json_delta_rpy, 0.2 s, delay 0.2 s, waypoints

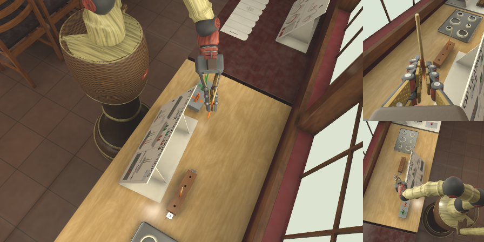R 580 -198 291, 40 -69 -61, -87 -50 0, 5. Base. Camera 607 -677 1021, -12 46 -88, 92 38 7

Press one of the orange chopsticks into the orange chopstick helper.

{"arm": {"position": {"x": -37.6, "y": 92.6, "z": 0.0}, "rotation": {"roll": 0.3, "pitch": 0.5, "yaw": 17.1}, "grip": 0.00}, "base": {"forward": 0.6, "left": -0.1, "turn_left": 0.0}}
